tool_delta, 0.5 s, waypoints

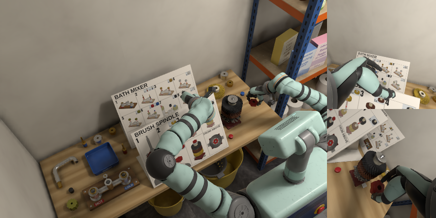R 330 1183 948, 0 100 0, -79 0 61, 20, tips 13 17 104, 12 61 105, 5 38 53. L 39 998 852, 32 68 66, 90 0 -44, 41, tips 12 -3 105, 13 -76 106, 5 -36 63. Base. Camera 1347, -7 78 62, 100 9 0

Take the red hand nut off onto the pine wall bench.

R514476589500500559485t501520495i503481495m500500500 L500500500500500500501t500501500i500500500m500500500 B500500500
